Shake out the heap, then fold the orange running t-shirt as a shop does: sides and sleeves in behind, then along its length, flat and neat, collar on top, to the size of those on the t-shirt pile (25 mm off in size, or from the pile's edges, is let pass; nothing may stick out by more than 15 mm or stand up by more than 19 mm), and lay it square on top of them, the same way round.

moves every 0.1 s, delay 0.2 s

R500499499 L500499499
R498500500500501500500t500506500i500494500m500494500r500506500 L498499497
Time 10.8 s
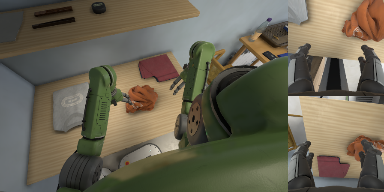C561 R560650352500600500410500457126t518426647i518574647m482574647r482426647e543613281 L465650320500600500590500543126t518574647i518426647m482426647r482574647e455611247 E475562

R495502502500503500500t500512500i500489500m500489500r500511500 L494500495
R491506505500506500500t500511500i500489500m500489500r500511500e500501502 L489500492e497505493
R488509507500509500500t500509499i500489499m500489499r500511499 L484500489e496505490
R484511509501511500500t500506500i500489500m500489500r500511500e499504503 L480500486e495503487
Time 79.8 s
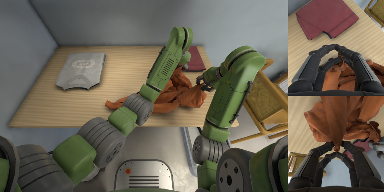C556 R577616353502590543437468571000t519495648i518511648m482504646r482495646e558613273 L550616389528585544582502443000t518501646i518493648m482508641r482523644e494603308 E500556

R502474512504504501500 L465474494497484495500
R502474511504504501500 L465474494496483495500
R502473510504504500500 L465473494496483494500
R501472510504504500500 L464473495497483494500
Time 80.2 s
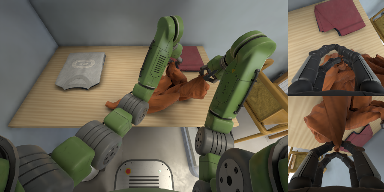C556 R578605359504588548442463572000t518495648i518511648m482504646r482495646e560607280 L536605387525585547593492464000t518501646i518493648m482508641r482523644e490603309 E500556

R500471510504504500500 L463472494497483494500
R499472508504505501500 L464471494497484494500
R498471507504504501500 L464470494497484494500
R498470506505504501500 L464469494499484493500
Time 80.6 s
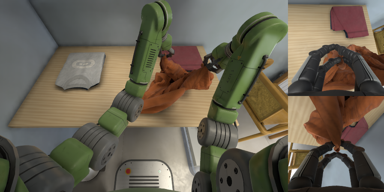C556 R579594363507585552447459574000t518495647i518511648m482504646r482495646e561600285 L521594385522584549598482487000t518501646i518493648m482508641r482523644e485600311 E500556

R498470505506504502500 L465470494502486492500
R498481502 L477481495502492495500
L491492497500497498500
L499499499
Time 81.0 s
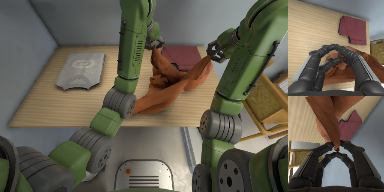C556 R579583366508582557451454574000t518495647i518511648m482504646r482495646e562595289 L508583383521582554596473505000t518501646i518493648m482508641r482523644e479596310 E500556

hold
hold
Le494491486
hold
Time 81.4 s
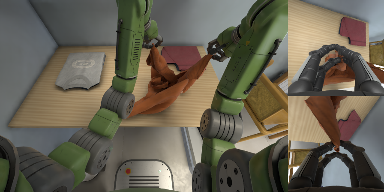C556 R579583366508582557451453574000t518495647i518511648m482504646r482495646e562595289 L508583383520582553596473505000t518501646i518493648m482508641r482523644e478595310 E500556

hold
R499496499501500500500 L497497498501499499500
R498486502503502501500 L484486496502494496500
R497474504505503502500 L469474494503489493500
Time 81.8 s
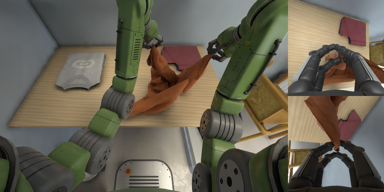C556 R579582366508582557451453574000t518495647i518511648m482504646r482495646e562595289 L508583383521582554596472506000t518501646i518493648m482508641r482523644e478595310 E500556

R495467505507504502500 L461468493503486491500
R494465504507504502500 L459466493504485490500
R494466504507504503500i500448457 L461466493504486490500
R495465504507504503500 L462466493503486491500
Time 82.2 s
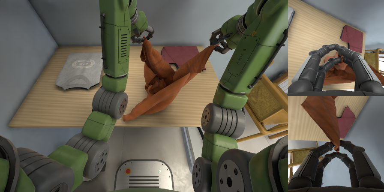C556 R578570369509577563456446572000t518495647i518511648m482504646r482495646e563589293 L494570381519576562589460521000t518501646i518493648m482508641r482523644e471590307 E500556

R495465504507504503500 L462465493503486491500
R495464502507503502500 L463465493504486491500
R494463501507503502500 L464464493504486491500
R495463500507504503500 L466463493504485491500
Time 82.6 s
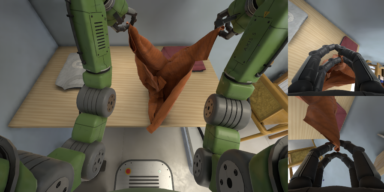C556 R576556371509571570463438569000t518495647i518511648m482504646r482495646e563581296 L478556379516571569577447536000t518501646i518493648m482508641r482523644e462582305 E500556

R495462500508504503500 L468462493504486490500
R496461499508504503500 L469461493505487490500
R496460498508503504500 L470460493506489490500
R496460497509502504500 L471460493507490489500
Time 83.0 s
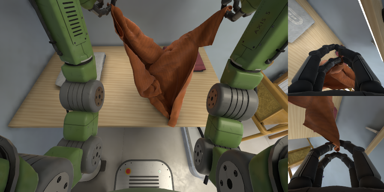C556 R574540372510564576469429564000t518495647i518511648m482504646r482495646e562572300 L464540377512564576560435546000t518501646i518493648m482508641r482523644e455572304 E500556

R496459497510502504500 L472459492507491489500
R496458497510502505500 L473458492508491489500
R496457496509502505500 L474457493508491489500
R496456496509502505500 L475456493508491489500
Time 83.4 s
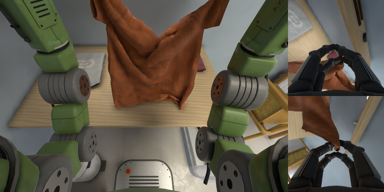C556 R572522372509555583476420555000t518495647i518511648m482504646r482495646e564563304 L452523375510555583542422546000t518501646i518493648m482508641r482523644e447563306 E500556

R495455496510502505500 L476455492508491489500
R495455496510502505500 L476455492508491489500
R496453495509502505500 L477454492508491489500
R496453494509502505500 L479454492508491489500
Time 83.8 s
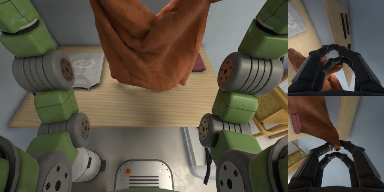C556 R571503371508544589484412545000t518496647i518511648m482504646r482495646e564552308 L442504372507544590523412541000t518501646i518493648m482508641r482523644e439552310 E500556

R496457494509502504500e493474482 L482457492507492490500e494472478
R497463495508502504500 L485462493506493491500
R497470494507501504500 L490469493506495493500
R499479495505501502500 L493478495505496496500
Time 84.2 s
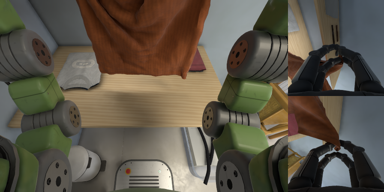C556 R569485370508535593491407535000t518496647i518511648m482504646r482495646e563539304 L434485370502535594505406535000t518501646i518493648m482508641r482523644e434540305 E500556

R500490499 L496490499
L499497500501499499500
hold
hold
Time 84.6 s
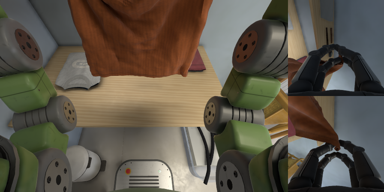C556 R569479369508531595493405532000t518496647i518511648m482504646r482495646e563536305 L431480370500531595500405531000t518501646i518493648m482508641r482523644e433536305 E500556

R500499497
hold
L501500498
L502500498
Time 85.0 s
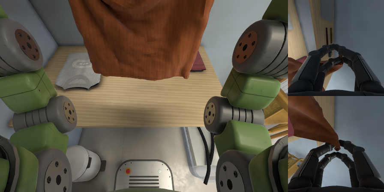C556 R569479369508531595493405531000t518496647i518511648m482504646r482495646e563536305 L431480369499531595500405531000t518501646i518493648m482508641r482523644e433536305 E500556

hold
hold
hold
hold
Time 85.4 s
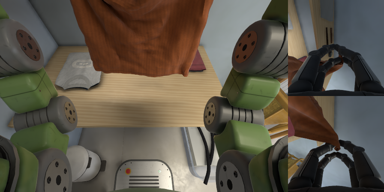C556 R569479369508531595493405532000t518496647i518511648m482504646r482495646e563536305 L432480369499531595500405531000t518501646i518493648m482508641r482523644e434537305 E500556

E500496
E500476
E500445
E500415
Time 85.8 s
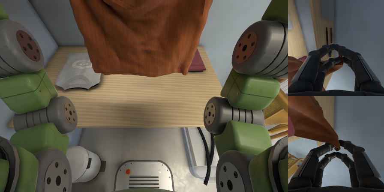C554 R569480369508531595493405532000t518496647i518511648m482504646r482495646e563537304 L432480369499531595500405531000t518501646i518493648m482508641r482523644e434537304 E500555

E500399
E500405
E500432
hold
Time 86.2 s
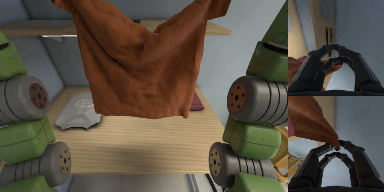C533 R568486365508531595493405532000t518496647i518511648m482504646r482495646e563543300 L432486364499531595500405531000t518501646i518493648m482508641r482523644e433543300 E500533

hold
hold
hold
hold
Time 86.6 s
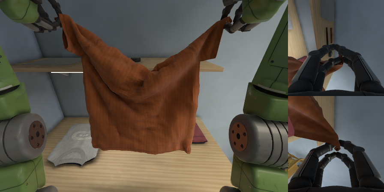C526 R568488364508531595493405531000t518496647i518511648m482504646r482495646e563545299 L432488363499531595500405531000t518501646i518493648m482508641r482523644e433545299 E500526

hold
hold
hold
hold
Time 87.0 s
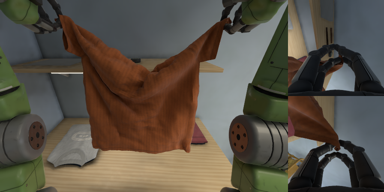C526 R568488364508531595493405531000t518496647i518511648m482504646r482495646e563545299 L432488363499531595500405531000t518501646i518493648m482508641r482523644e433545299 E500526

hold
hold
hold
hold
hold
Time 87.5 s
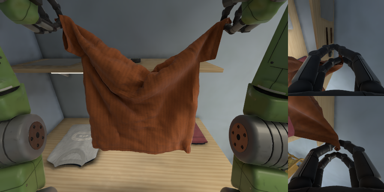C526 R568488364508531595493405532000t518496647i518511648m482504646r482495646e563545299 L432488363499531595500405531000t518501646i518493648m482508641r482523644e433545299 E500526

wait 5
R501500498 L498500498
R503500498 L495500498
R504501497501500501500 L491501498
R505502497 L488502497
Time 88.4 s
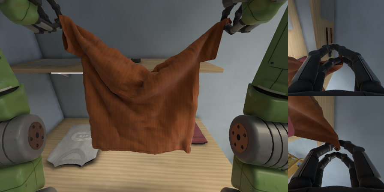C526 R569488364508531595493405532000t518496647i518511648m482504646r482495646e563545299 L431489363499531595500405531000t518501646i518493648m482508641r482523644e432545299 E500526

R506503497500499501500 L485502496
R508503496 L483502496
R509503496 L483503496
R508503497500500501500 L483504497
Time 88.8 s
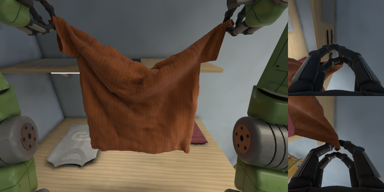C526 R571490363507531595494405531000t518496647i518511648m482504646r482495646e566547299 L425490362499531595500405531000t518501646i518493648m482508641r482523644e427546298 E500526

R508503497 L483503497
R508503496500499501500 L483503497
R508503496 L484503496
R508503497 L484503496
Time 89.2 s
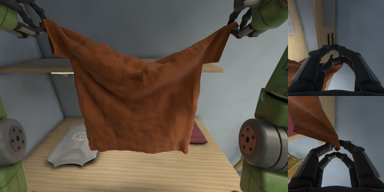C526 R575491362506531595495405531000t518496647i518511648m482504646r482495646e570548299 L417491362499531595500405531000t518501646i518493648m482508641r482523644e421548297 E500526

R507503497500500501500 L485502497
R507502497 L487502497
R505501497 L490501497
R504501498 L493501498
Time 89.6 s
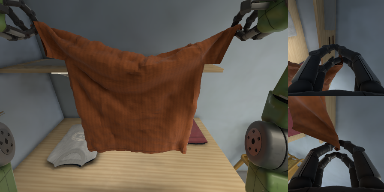C526 R577493361505531595495405531000t518496647i518511648m482504646r482495646e574550299 L411493361499531595500405531000t518501646i518493648m482508641r482523644e415550295 E500526

hold
hold
hold
hold
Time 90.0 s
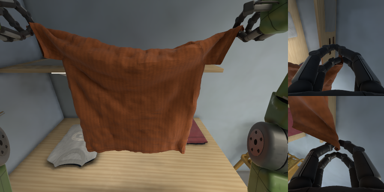C526 R578493361505531595495405531000t518496647i518511648m482504646r482495646e574550299 L409493361499531595500405531000t518501646i518493648m482508641r482523644e414550295 E500526

hold
R501499497 L500499498
hold
hold
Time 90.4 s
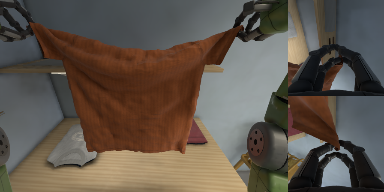C526 R578493361505531595495405531000t518496647i518511648m482504646r482495646e574550299 L409493361499531595500405531000t518501646i518493648m482508641r482523644e414550295 E500526

hold
hold
hold
hold
R501499498
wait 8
L501499498
R502497498 L502497498500499501500
R504495497500500499500 L504494497500499502500
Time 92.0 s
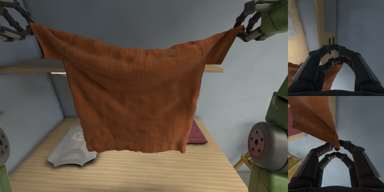C526 R579493361505531595495405531000t518496647i518512648m482504646r482495646e575550298 L409493361499531595500405531000t518501646i518493648m482508641r482523644e414550295 E500526

R506492496500501498500 L507491496500498503500
R508490496500503497500 L509489496499496505500
R510487495500504496500 L511487495499495506500
R511486495500504495500 L512485495500495506500
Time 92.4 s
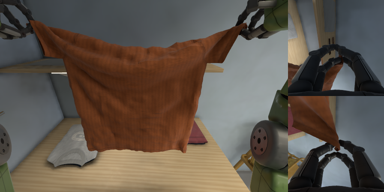C526 R580491360507531595494405531000t518496647i518512648m482504646r482495646e575547298 L411491360496531595502405532000t518501646i518493648m482508641r482523644e418547295 E500526

R510486495500503495500 L511486495500495506500
R508488496500503496500 L509488496500496506500
R506490496 L507490496500497504500
R504499500500501498500 L504499500500498503500
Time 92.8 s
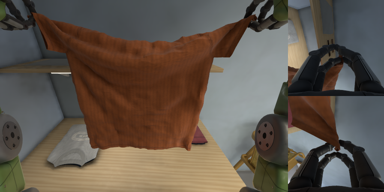C526 R584485359514531594489406532000t518496647i518512648m482504646r482495646e574542296 L415485359486532594509406533000t518501646i518493648m482508641r482523644e426542295 E500526

R503530519500501499500 L502531518
R501564539 L500565539
R500573546 L500573546
R499545528 L500545528
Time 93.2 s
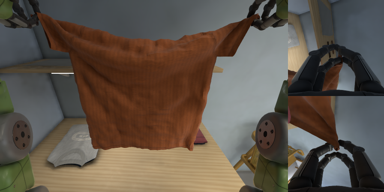C525 R586492365516530594488406532000t518496647i518512648m482504646r482495646e574554303 L417492364483531594512406533000t518501646i518493648m482508641r482523644e430554301 E500526

R500503499 L500503499
R500455466 L500455466
R500424446 L500424446
R499421444 L500421445
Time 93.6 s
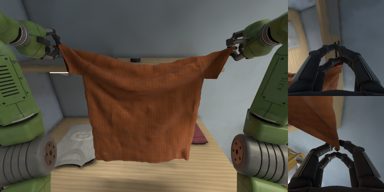C526 R586505371516531594488406533000t518496647i518512648m482504646r482495646e574558301 L417506371483532593512407534000t518501646i518493648m482508641r482523644e430558299 E500526

R499453467e500456477 L500454468
R500493497 L500493497
R501539531 L499539530
R501570551 L500570551
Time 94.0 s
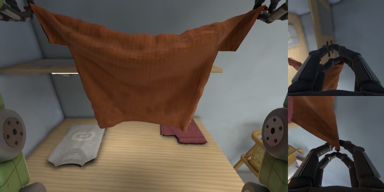C525 R586480356516530594488406533000t518496647i518512649m482504646r482495646e574539296 L417481356483531594512406533000t518501646i518493648m482508641r482523644e429539295 E500526

R500579553 L501578553
R499550530 L501549530
R500509500 L500509500
R500460467 L499461467
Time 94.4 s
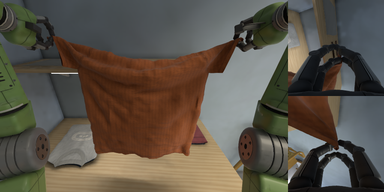C526 R586508373516531594488407533000t518496647i518512649m482504646r482495646e573565303 L417508373483532593512407534000t518501646i518493648m482508641r482523644e431564302 E500526

R501427446 L499427446
R500440452 L501439452
R500484477 L501483477
R500514500 L500514500
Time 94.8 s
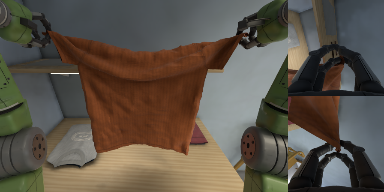C526 R586490361516530594487406532000t518496647i518512649m482504646r482495646e575546297 L417490360483531594512406533000t518501646i518493648m482508641r482523644e429545295 E500526

R500519508 L500520508
R500511504e498510498 L500511503
L500502496
R500498492 L500497492
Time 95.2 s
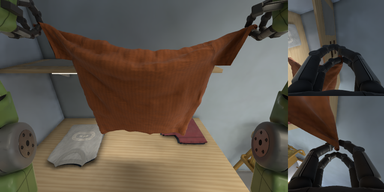C526 R586493359516531594488406533000t518496647i518512649m482504646r482495646e575550296 L417494359483531593512407534000t518501646i518493648m482508641r482523644e429550295 E500526

hold
hold
hold
R500501502 L500501502
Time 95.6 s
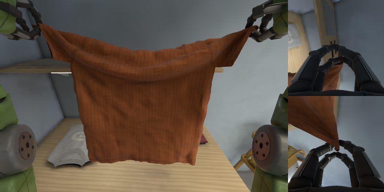C525 R586492358516530594488406532000t518496647i518512649m482504646r482495646e575550296 L417493358483531594512406533000t518501646i518493648m482508641r482523644e429550296 E500526

R500500501 L500500501
R500500501 L500500501
L500500500
hold
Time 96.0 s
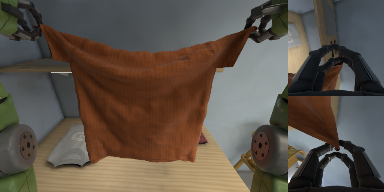C526 R586493359516531594488406533000t518496647i518512649m482504646r482495646e575550296 L417493359483531593512406533000t518501646i518493648m482508641r482523644e429550296 E500526

hold
hold
hold
hold
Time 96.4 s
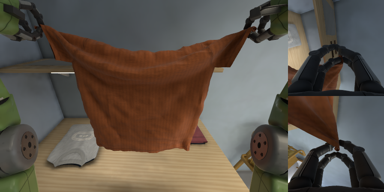C526 R586493360516531594487406533000t518496647i518512649m482504646r482495646e575550296 L417494359483531594512406533000t518501646i518493648m482508641r482523644e429550296 E500526

hold
hold
hold
hold
